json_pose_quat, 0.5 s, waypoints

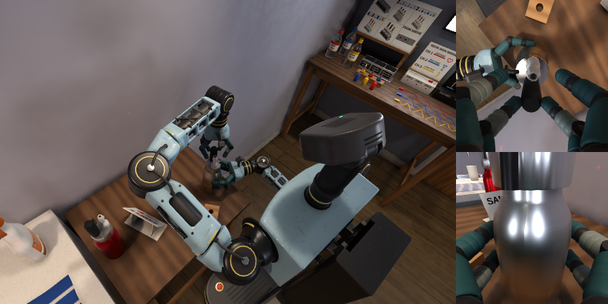R 415 23 93, 37 93 -8, 93 -37 0, 66, tips 19 -41 131, 19 42 131, -19 42 131, -19 -42 131. L 414 25 263, -7 4 -100, 47 88 0, 48, tips 18 32 131, 19 -33 131, -19 -19 133, -19 18 133. Base. Camera 1 401 951, 43 -46 -77, -63 -77 11
{"right": {"position": [0.415, 0.023, 0.093], "rotation": [0.380, -0.606, -0.414, -0.562], "gripper": 0.066, "thumb": [0.019, -0.041, 0.131], "index": [0.019, 0.042, 0.131], "middle": [-0.019, 0.042, 0.131], "ring": [-0.019, -0.042, 0.131]}, "left": {"position": [0.414, 0.025, 0.263], "rotation": [0.040, -0.244, -0.969, -0.009], "gripper": 0.048, "thumb": [0.018, 0.032, 0.131], "index": [0.019, -0.033, 0.131], "middle": [-0.019, -0.019, 0.133], "ring": [-0.019, 0.018, 0.133]}, "base": [0.000, 0.000, 0.000]}

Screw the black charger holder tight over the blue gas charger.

{"right": {"position": [0.415, 0.022, 0.091], "rotation": [0.381, -0.608, -0.414, -0.560], "gripper": 0.052, "thumb": [0.020, -0.015, 0.127], "index": [0.018, 0.004, 0.121], "middle": [-0.020, 0.003, 0.122], "ring": [-0.020, -0.005, 0.121]}, "left": {"position": [0.432, 0.034, 0.262], "rotation": [0.027, -0.759, -0.650, -0.029], "index": [0.019, -0.032, 0.131], "middle": [-0.019, -0.007, 0.129], "ring": [-0.019, 0.007, 0.129]}}
